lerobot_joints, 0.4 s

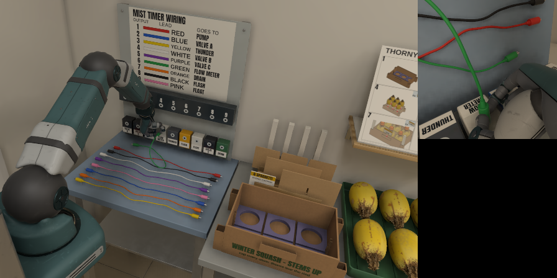R joints -20 57 74 19 -109, 737 213 83, 73 -34 -59, -19 73 -65, 2, tips 21 35 106, 18 58 108, 6 45 63. Torso joints 705. Camera -190 -500 779, 76 39 -52, 50 -86 9
{"j1.pos": -20.4, "j2.pos": 56.9, "j3.pos": 74.2, "j4.pos": 19.0, "j5.pos": -109.1, "grip.pos": 2, "thumb_x.pos": 20.7, "thumb_y.pos": 34.6, "thumb_z.pos": 106.1, "index_x.pos": 18.2, "index_y.pos": 58.4, "index_z.pos": 107.8, "middle_x.pos": 6.3, "middle_y.pos": 45.3, "middle_z.pos": 62.6, "t1.pos": 704.9}

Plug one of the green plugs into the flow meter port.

{"j1.pos": -20.2, "j2.pos": 57.4, "j3.pos": 73.2, "j4.pos": 19.3, "j5.pos": -109.1, "grip.pos": 0, "thumb_x.pos": 20.1, "thumb_y.pos": 51.9, "thumb_z.pos": 96.0, "index_x.pos": 21.8, "index_y.pos": 42.5, "index_z.pos": 98.3, "middle_x.pos": 6.3, "middle_y.pos": 45.3, "middle_z.pos": 62.7, "t1.pos": 705.0}
